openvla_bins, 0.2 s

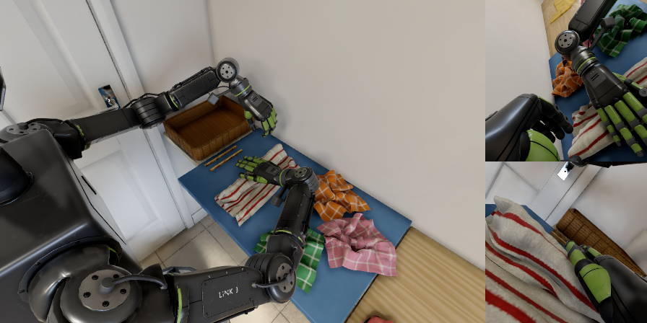R 50 82 868, -25 46 85, -70 -69 17, 28, tips 56 104 74, 27 143 97, 5 150 106, -18 145 98, -40 121 88. L 58 -106 818, 14 58 80, -78 -43 45, 30, tips 15 -25 124, 21 -69 125, 4 -70 125, -12 -70 122, -28 -71 109. Base. Camera 669, -4 -69 -72

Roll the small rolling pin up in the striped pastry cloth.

130 130 126 128 128 128 76 129 127 128 128 128 128 128 128 128 128 128 128 128 128 128 128 128 128 128 128 128 79 128 128 128 128 128 128 128 128 128 128 128 128 128 128 128 128 128 128
